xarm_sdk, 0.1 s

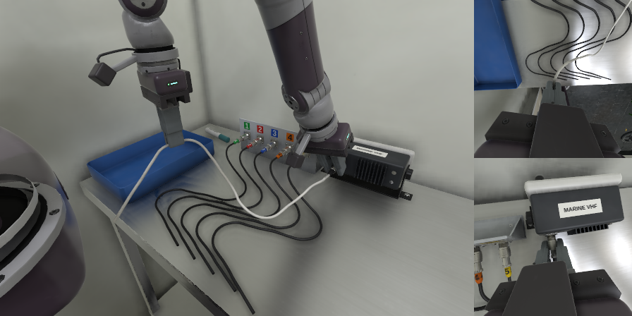R 598 -266 59, 44 -20 -88, -8 -98 18, 17. L 351 -36 182, 1 0 -100, -32 -95 0, 4. Base. Camera 90 -386 373, 68 54 -50, 59 -81 -6
right.set_servo_cartesian([598.3, -265.7, 58.6, 168.2, -26.4, 0.9])
right.set_gripper_position(156)
left.set_servo_cartesian([351.2, -35.8, 182.4, -180.0, -0.3, -18.5])
left.set_gripper_position(38)
base.move(0.0, 0.0, 0.0)

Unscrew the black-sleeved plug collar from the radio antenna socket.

right.set_servo_cartesian([599.2, -263.4, 57.3, 147.0, -22.8, 9.8])
right.set_gripper_position(2)
left.set_servo_cartesian([351.3, -35.1, 182.4, -180.0, -0.3, -18.5])
left.set_gripper_position(0)
base.move(-0.1, 0.0, 0.0)
